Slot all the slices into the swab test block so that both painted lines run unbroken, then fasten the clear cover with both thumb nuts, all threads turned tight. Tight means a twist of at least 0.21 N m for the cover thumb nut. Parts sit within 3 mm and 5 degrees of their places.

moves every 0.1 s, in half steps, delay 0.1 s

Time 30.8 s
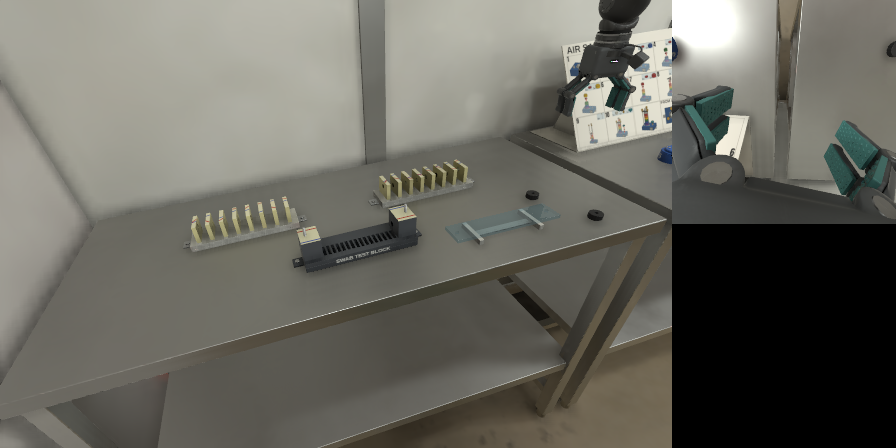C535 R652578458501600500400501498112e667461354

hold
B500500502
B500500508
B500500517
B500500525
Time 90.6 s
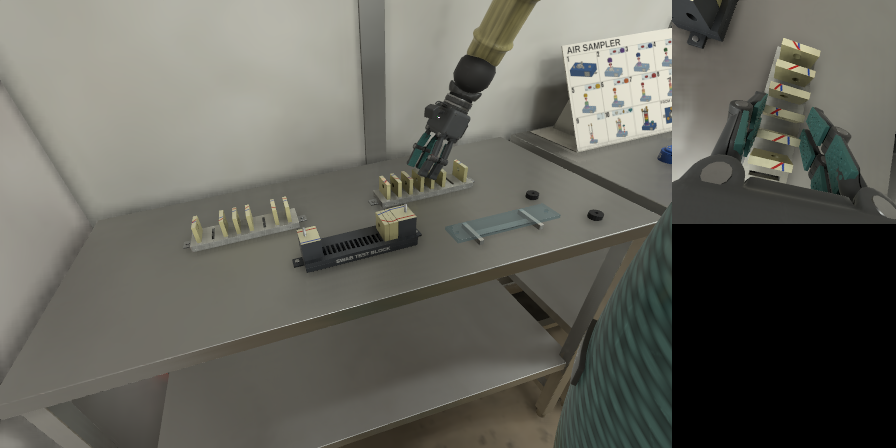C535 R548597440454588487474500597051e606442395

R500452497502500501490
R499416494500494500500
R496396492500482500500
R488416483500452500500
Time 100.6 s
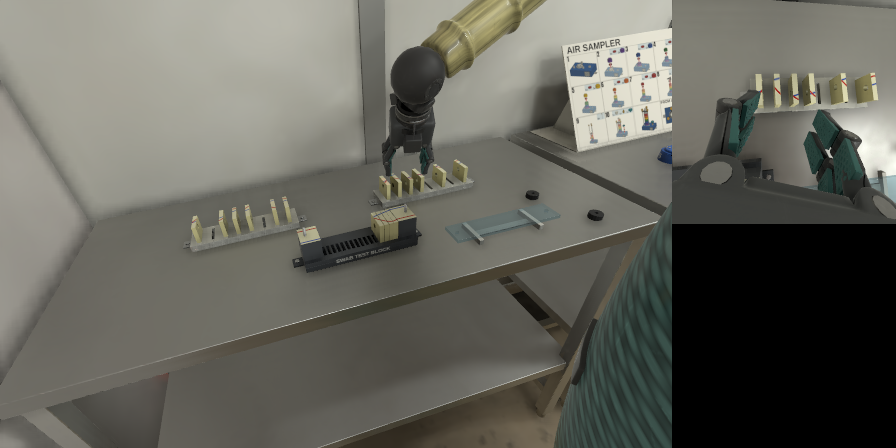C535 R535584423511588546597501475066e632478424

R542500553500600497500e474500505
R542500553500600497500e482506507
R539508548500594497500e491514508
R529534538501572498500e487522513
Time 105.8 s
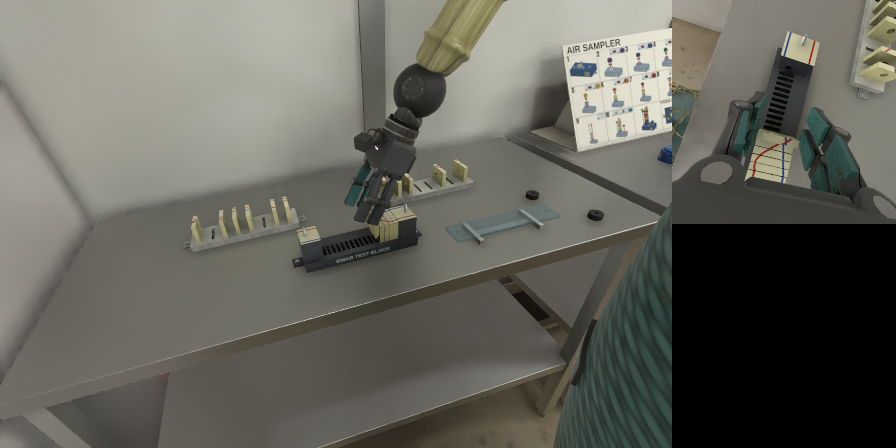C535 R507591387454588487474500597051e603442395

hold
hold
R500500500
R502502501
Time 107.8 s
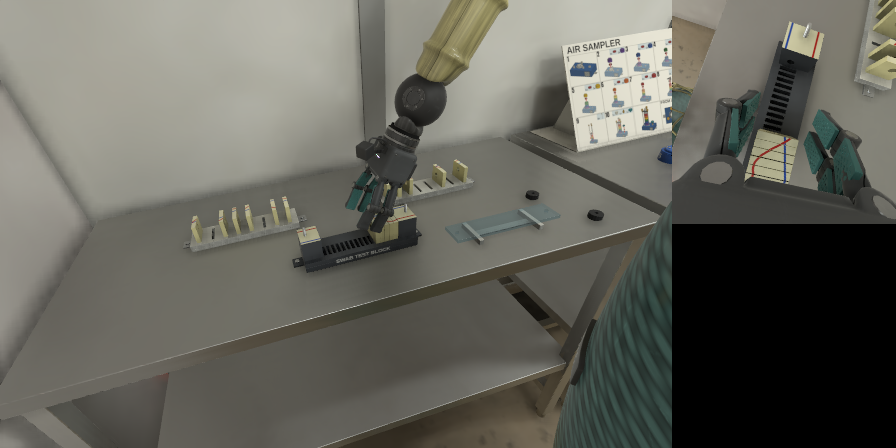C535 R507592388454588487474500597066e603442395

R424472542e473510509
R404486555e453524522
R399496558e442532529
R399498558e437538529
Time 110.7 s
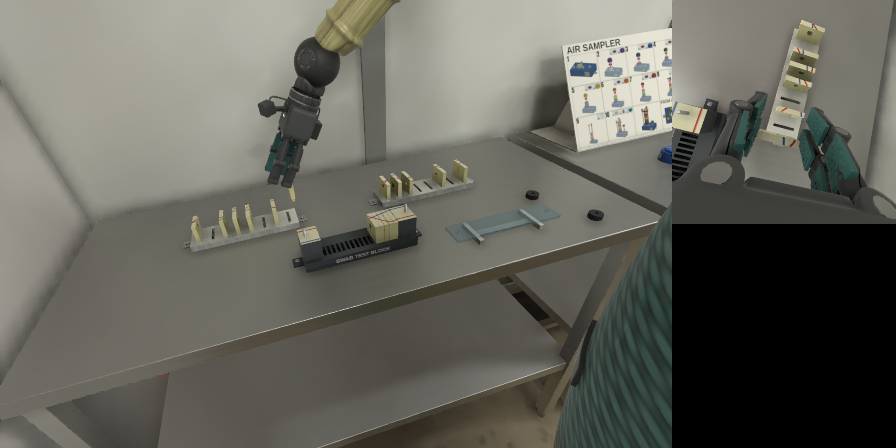C535 R468578409453588488474500597051e586449400

R595498437e565460472
R595500437e563464471
R595502437e562466469
R595502440e560468468
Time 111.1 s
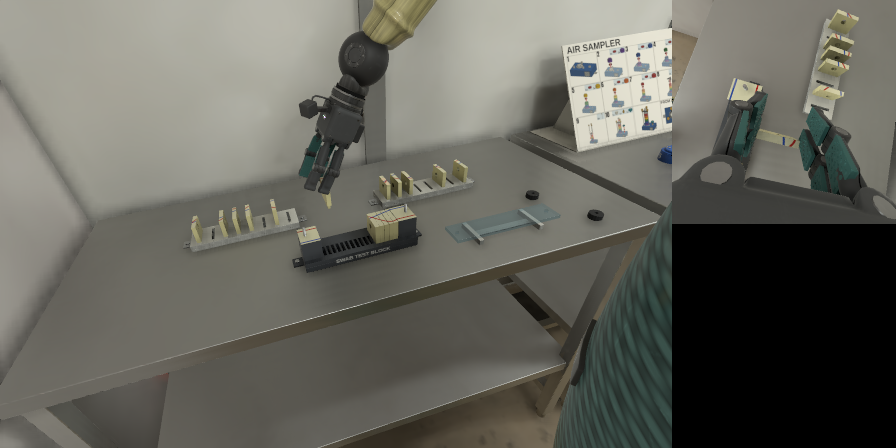C535 R489577395453587488474500597051e600441394

R586504445e555472469
R560510458e533484480
R535516474e511494493
R516512489e501498498
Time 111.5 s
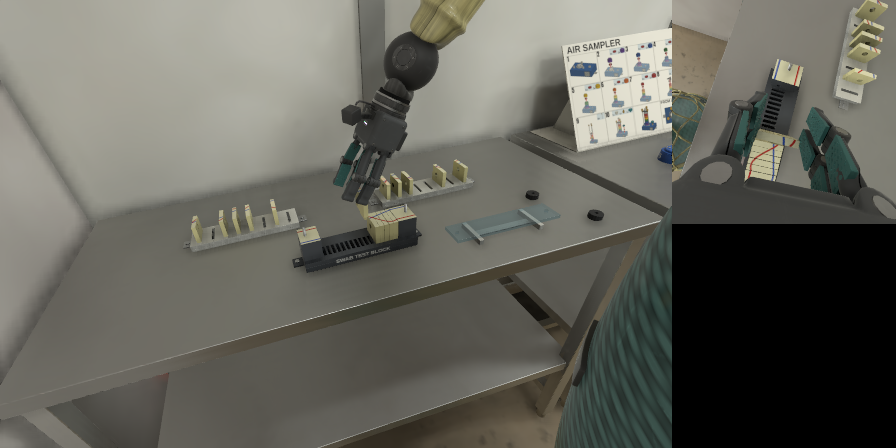C535 R503579386453588488474500597051e608437389

Re499500502
hold
hold
R497512500
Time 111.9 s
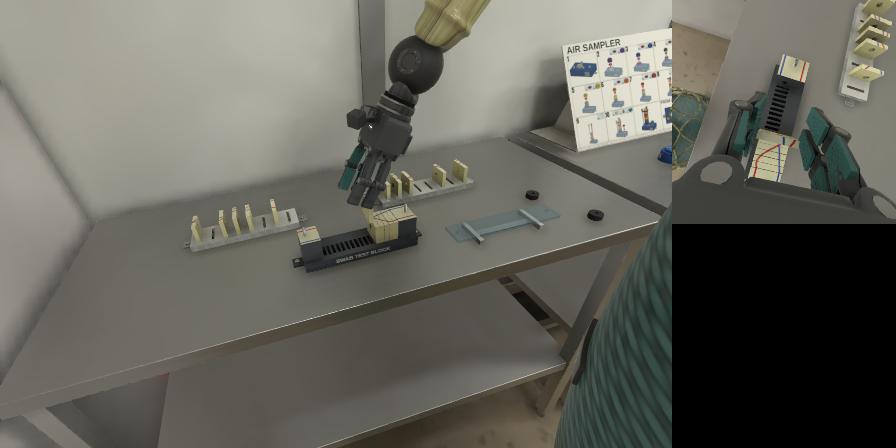C535 R504580386454588487474500597051e608437389

R499526502
R500534500
R501538498
R503534500
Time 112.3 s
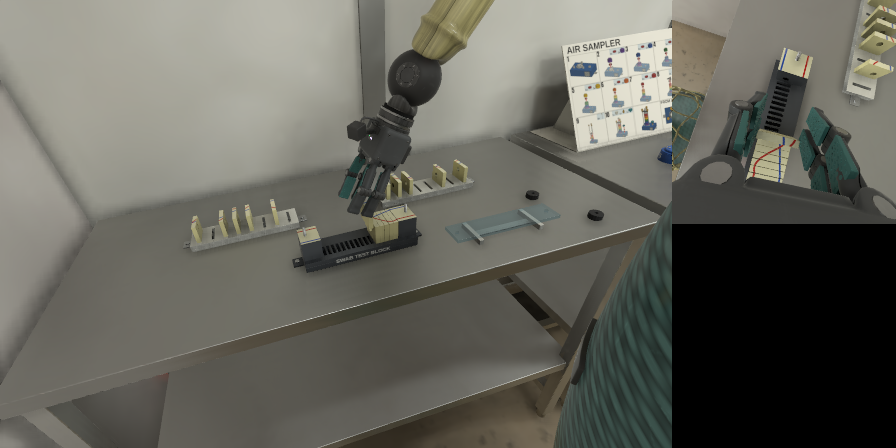C535 R504587386454588487474500597051e603440393

R503526500
R501514498
hold
R500500500
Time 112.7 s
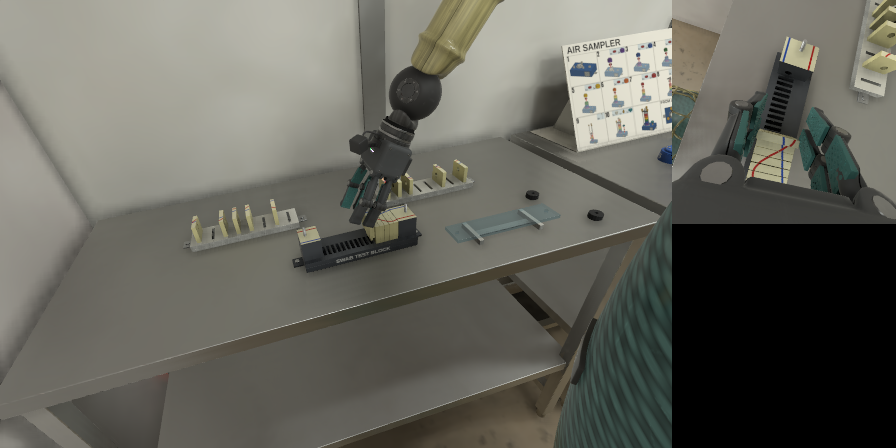C535 R504591386454588487474500597051e600441395

hold
hold
hold
R500500500
R500504500
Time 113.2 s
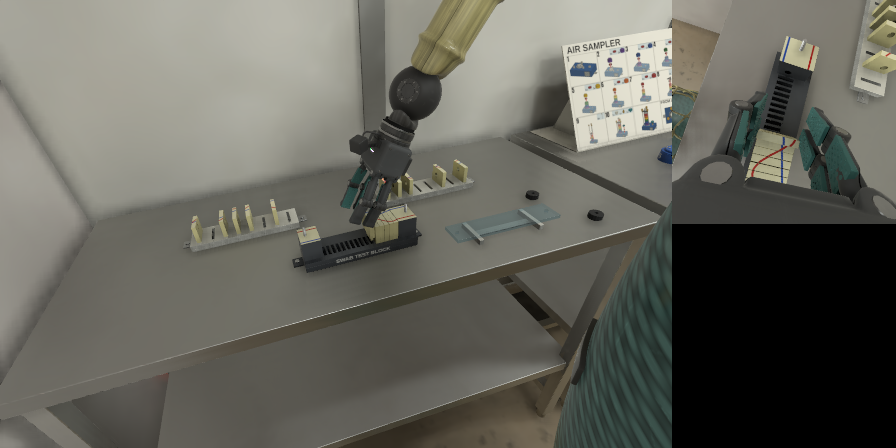C535 R504591386454588487474500597051e601442395

R502510501
R500514500
R500516500
R500516500
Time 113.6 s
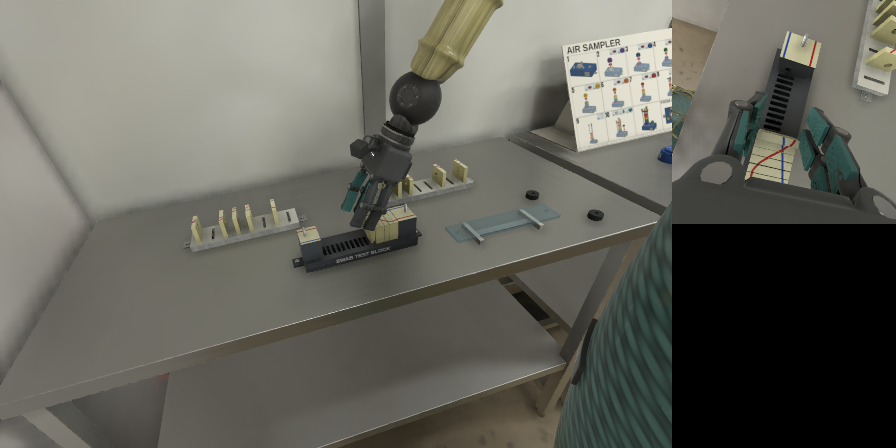C535 R504593387454588487474500597051e599443396

R501510498
hold
hold
R498500499501500498515
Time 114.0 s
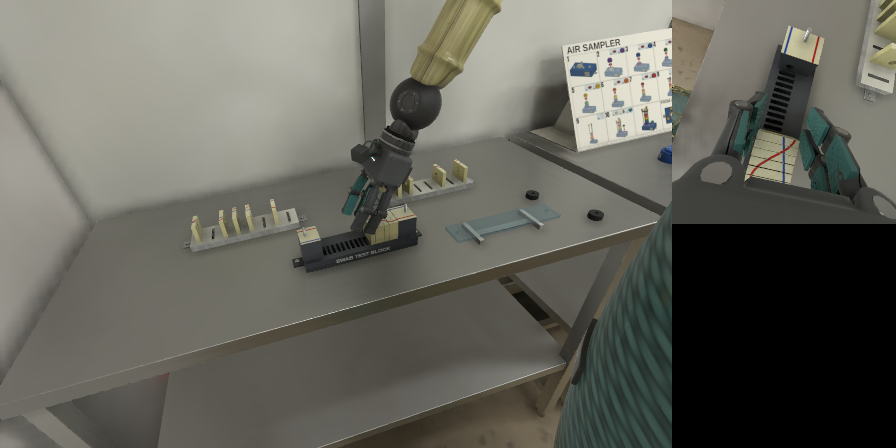C535 R505595386454588487474500597051e598444397

hold
hold
hold
R502486501
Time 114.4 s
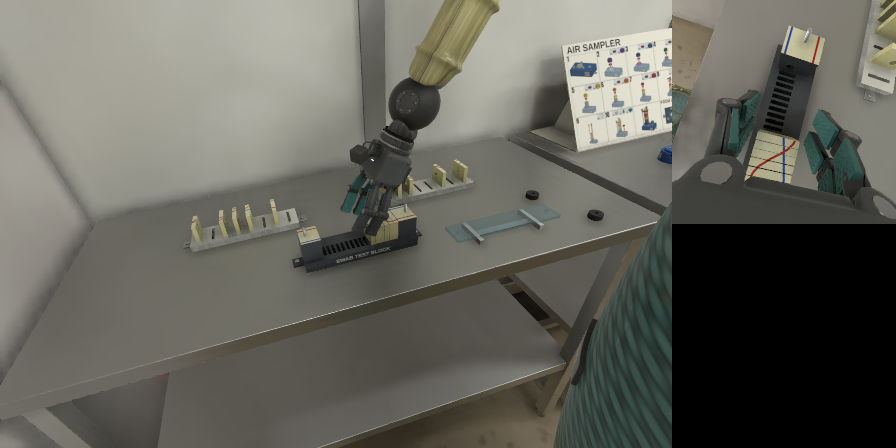C535 R504595386454588488474500597066e597443396

R502464501
R521450516e568486487
R551450545e610498499
R577466570
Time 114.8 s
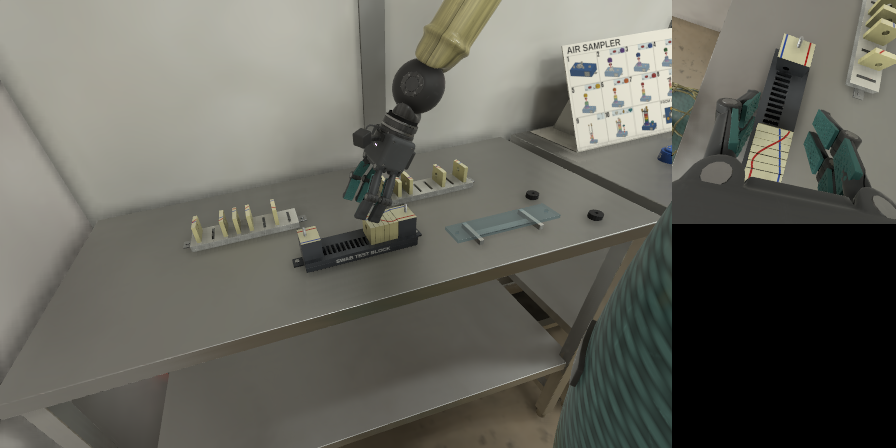C535 R510586391454588488474500597066e612441394

R589486582
R592498584500500500500
R595500584e622540509
R586500575
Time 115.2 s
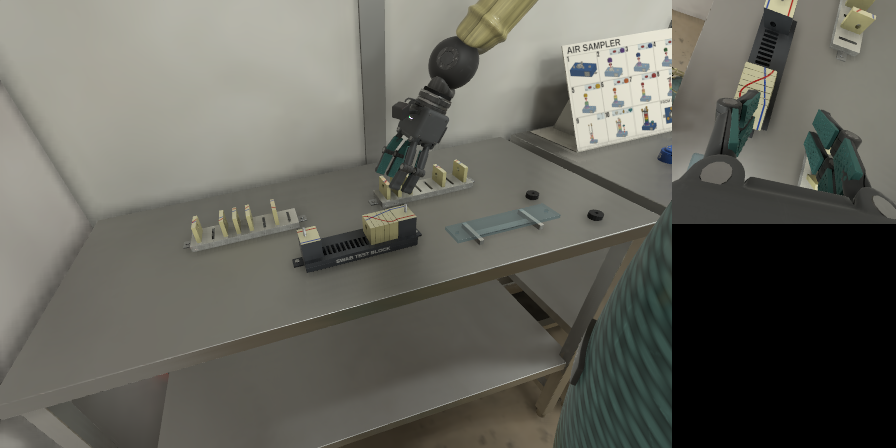C535 R530584410453587487474500597066e640448398

R566502559e548506487
R548502545e488468470
R544500542e458450462
R555498550e457454464
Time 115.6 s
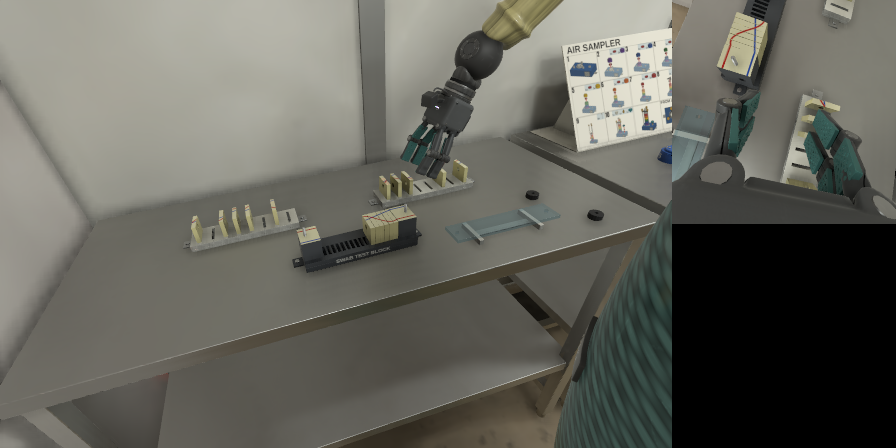C535 R543584422453588487474500597066e644445393

R575498566e468466470
R589500582e480478480
R594504588e492492494
R578518573e491506511
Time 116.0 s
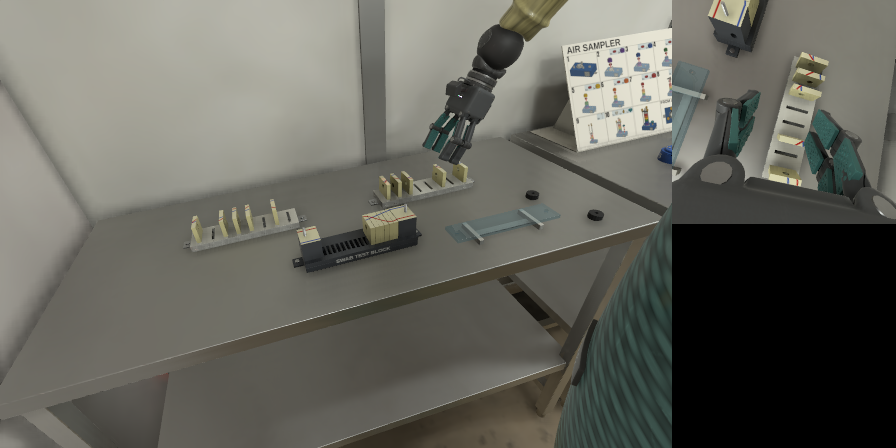C535 R562584438453588488474500597066e641441389

R552544548e483520532
R529560525e488530541
R511556511e496532538
R503536502e499522524
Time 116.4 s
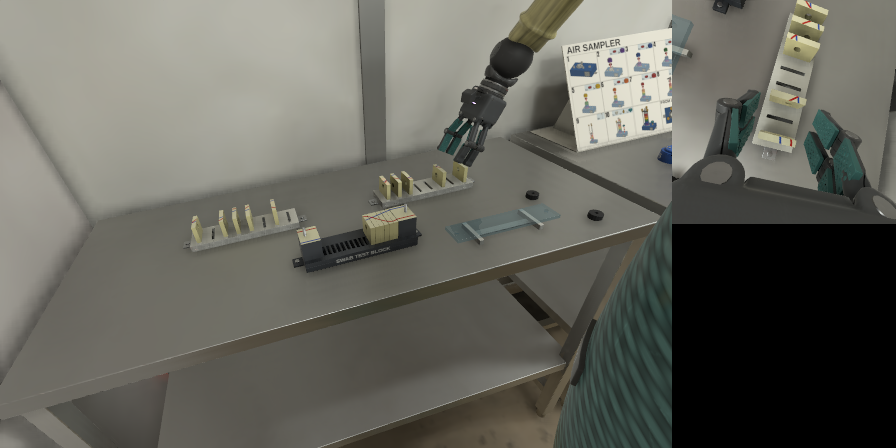C535 R569595446454588487474500597066e639447396

R500514497e500508510
Re499500502
hold
hold
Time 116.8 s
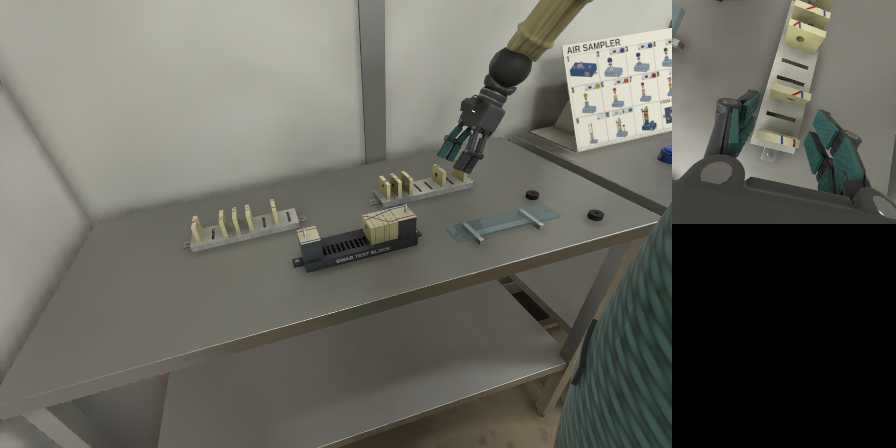C535 R569597445454588488474500597066e639448398

R500500500499500502460
R498498499500500500460
R498498499500500500460
R500498497500500500460
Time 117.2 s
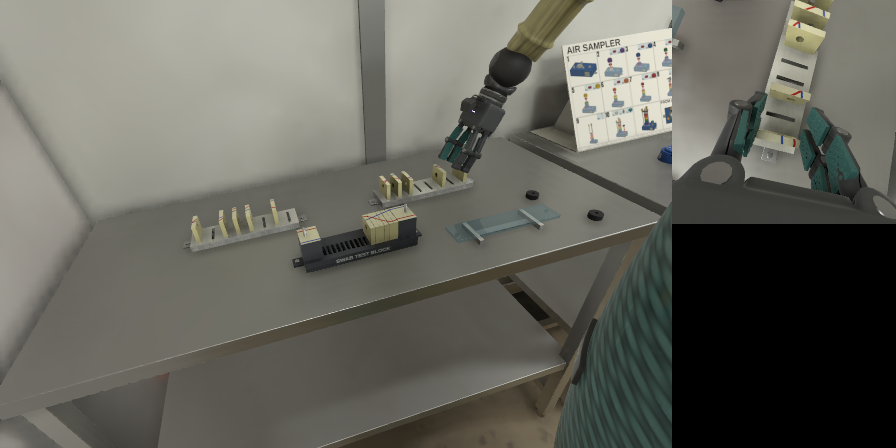C535 R569597446454588488474500597051e639448398

R501500498500500500490
R500500500500500500490
R498488499500500500490
R498468499
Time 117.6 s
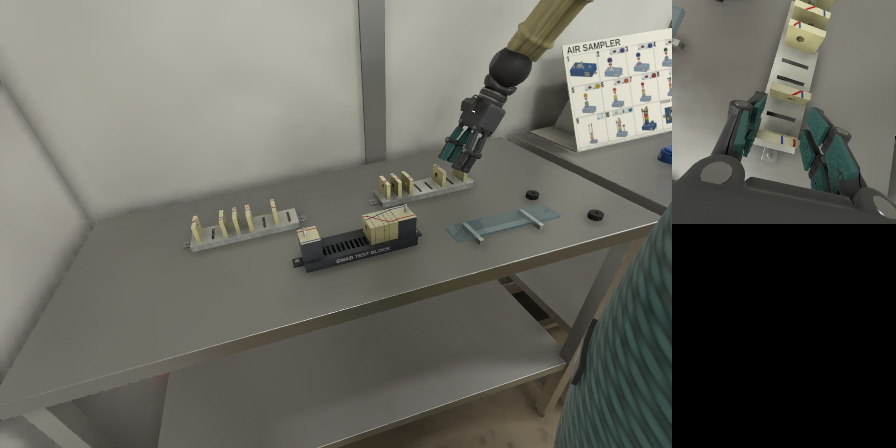C535 R569596446454588487474500597051e639447397

R498440496e478456457
R495410494e442432432
R476406479e410422420
R446426453e389432424
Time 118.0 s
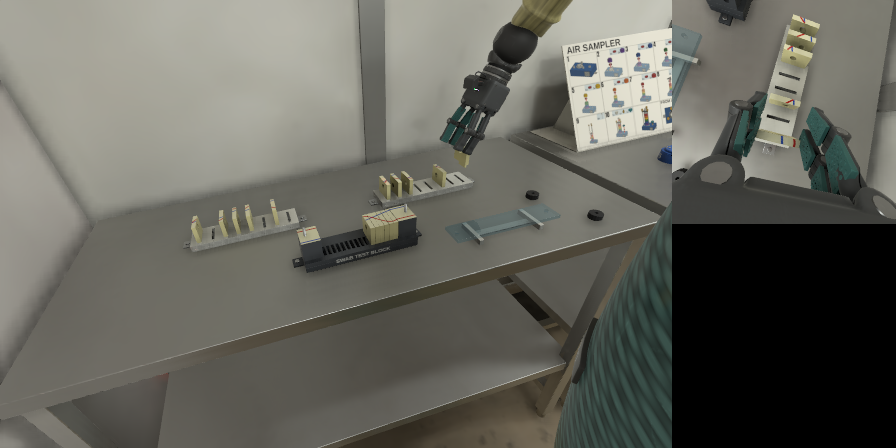C535 R567579444454588488474500597051e628434383

R423458433e399450437
R415484427e433470456
R415498424e459484471
R413500423e467488477
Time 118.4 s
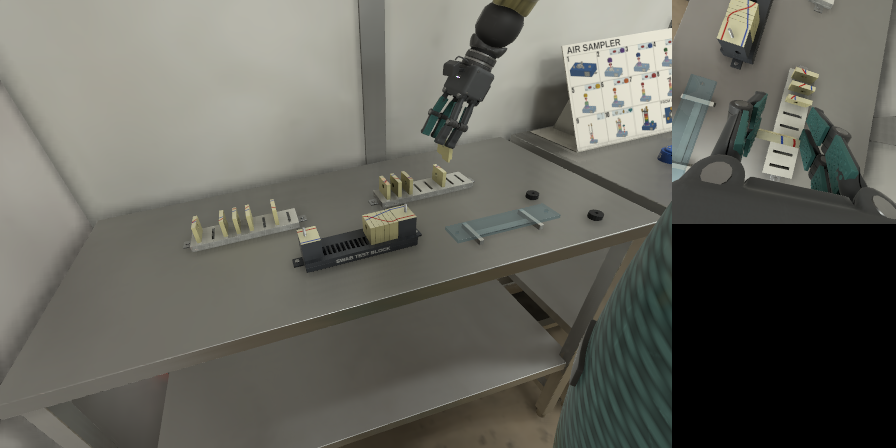C535 R550574428455588488474500597051e611426372

R410500420e466490479
R410500420
R412500421
R413500423
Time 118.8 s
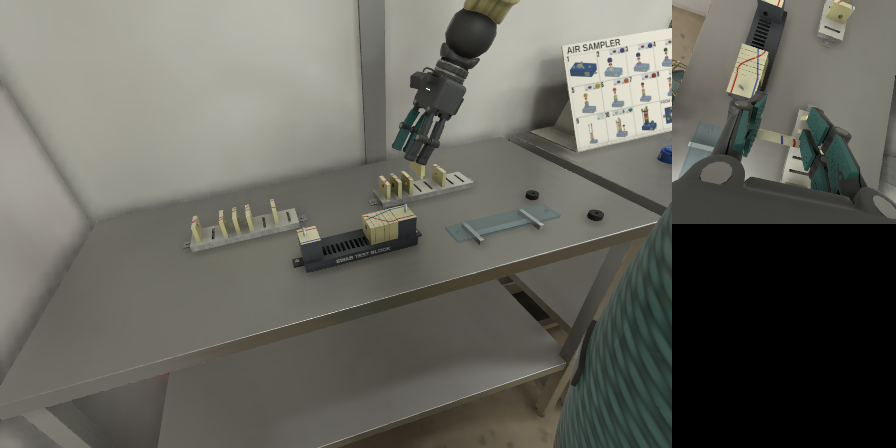C535 R532574413455588488474500597051e604424368

R412498421
R410498420
R412502421
R415508424
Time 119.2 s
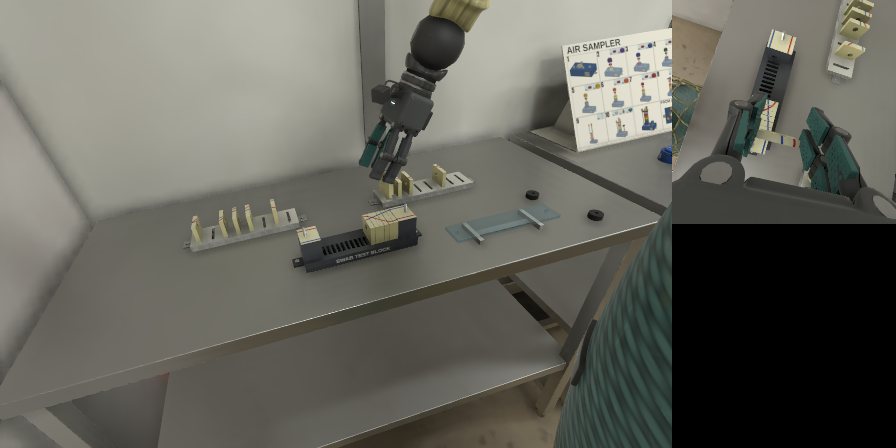C535 R511574394455588488474500597051e590423361

R434518441e477514523
R465530470e495524552
R489528491e507522553
R498516499
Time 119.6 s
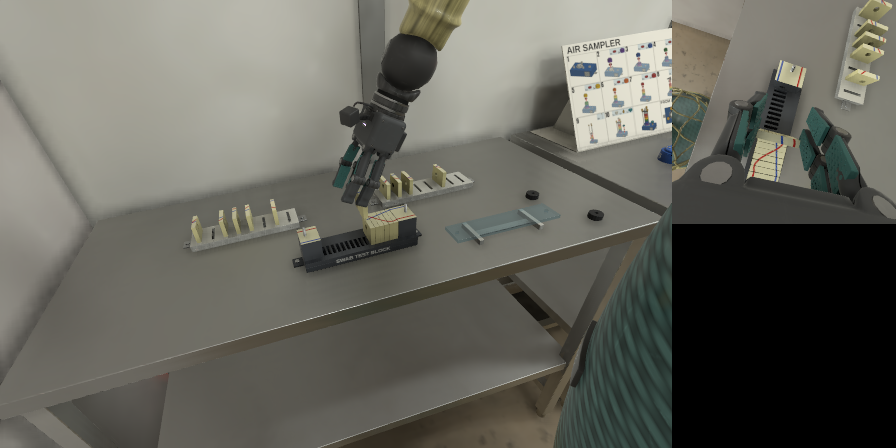C535 R502580386454588488474500597051e586426368

hold
hold
hold
R502512501
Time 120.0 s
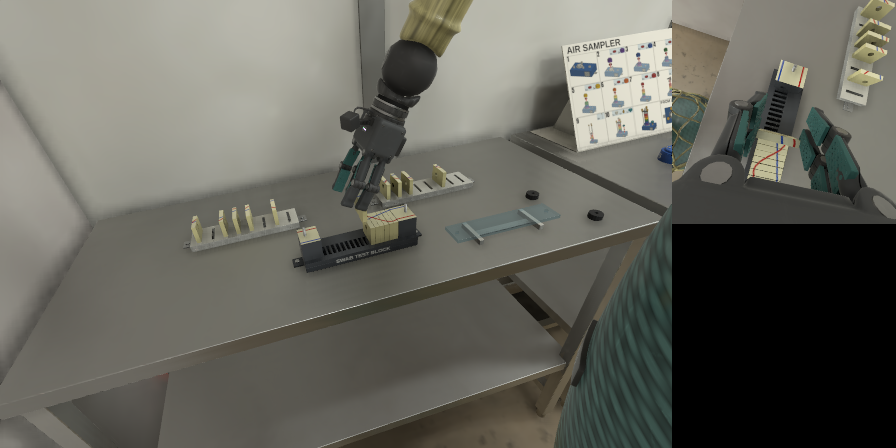C535 R501580385454588488474500597051e587427369

R502524501
R502534501
R501538498
R503536500
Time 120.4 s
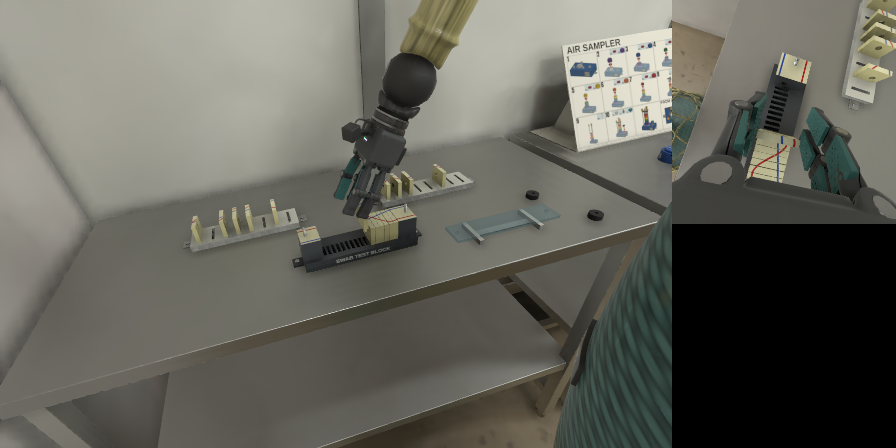C535 R502586386454588488474500597051e587430375

R502526501
R501514498
hold
hold
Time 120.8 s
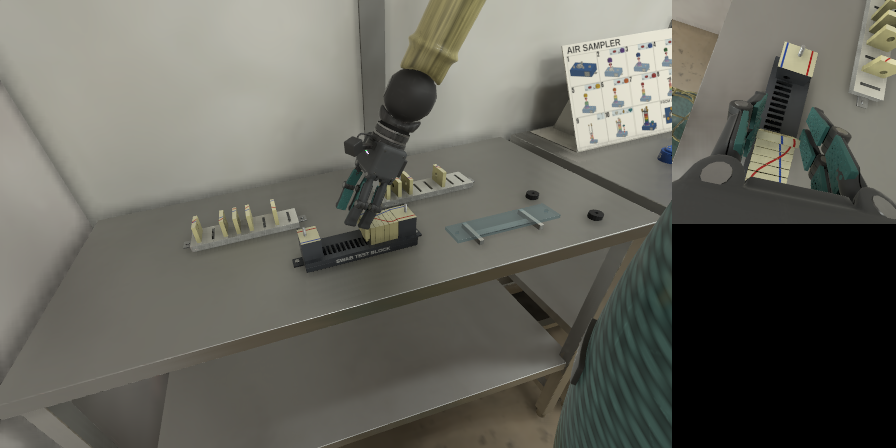C535 R502591386454588488474500597051e588436384

hold
R500502503
R502504504
R502508501
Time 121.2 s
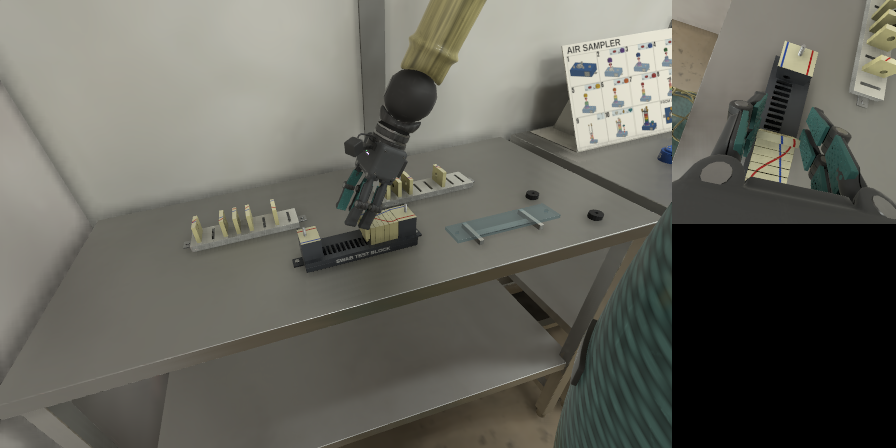C535 R502591386454588488474500597051e588436385

R500514500
R500518500
R500516500
R500508500
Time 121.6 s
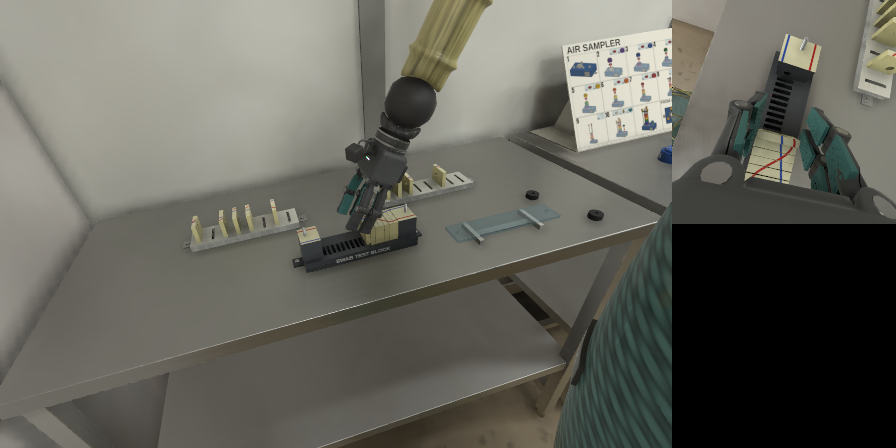C535 R503595386454588488474500597051e589439390

R500502500
hold
hold
R500500500500500500515
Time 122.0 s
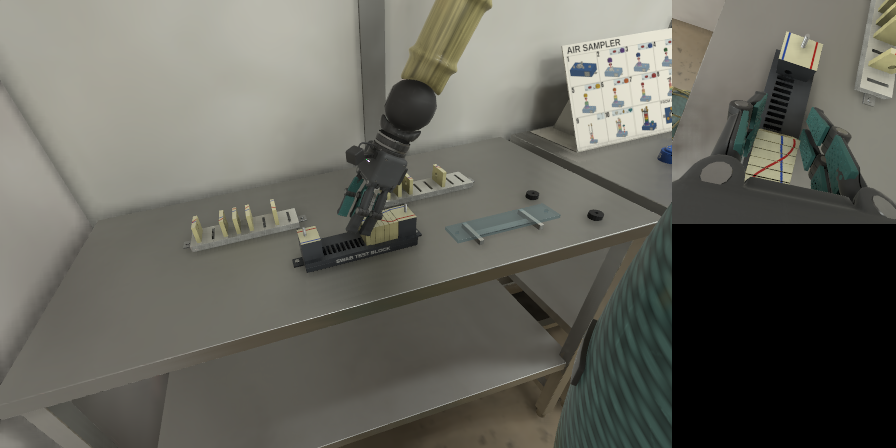C535 R503595386454588488474500597051e589440390

hold
hold
hold
R498488499
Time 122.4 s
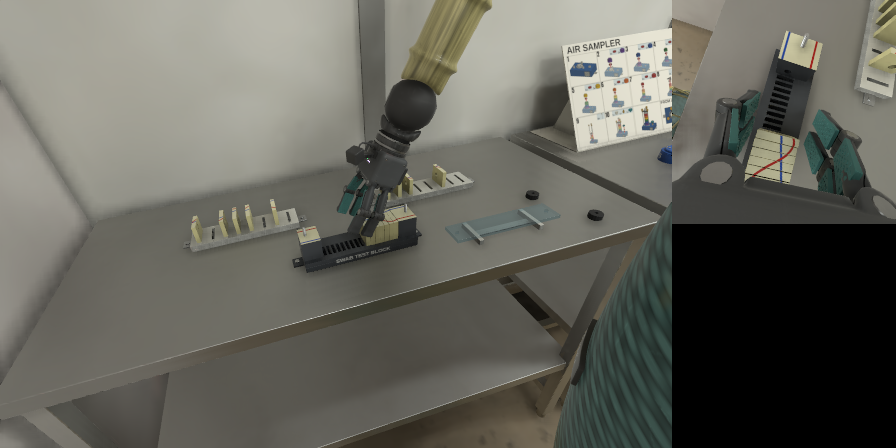C535 R503595386454588487474500597066e589440390

R498466499
R478450506
R440448519
R405464530
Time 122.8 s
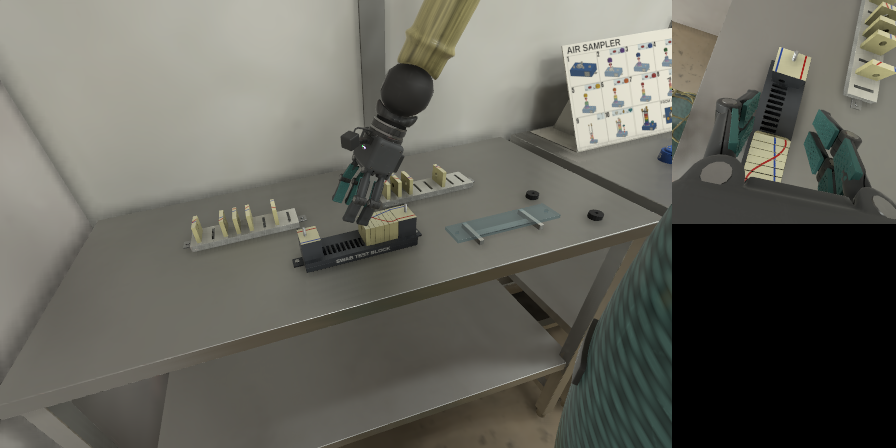C535 R497586388453588488474500597066e582432376

R388486540
R384498542
R383500543
R381500542
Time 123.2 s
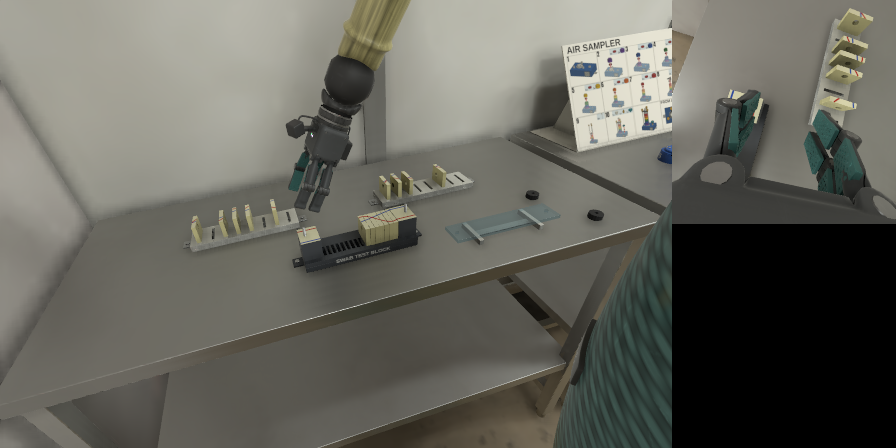C535 R471584397454588487474501597066e558436367

R382500540
R384500542
R386502543
R403520536
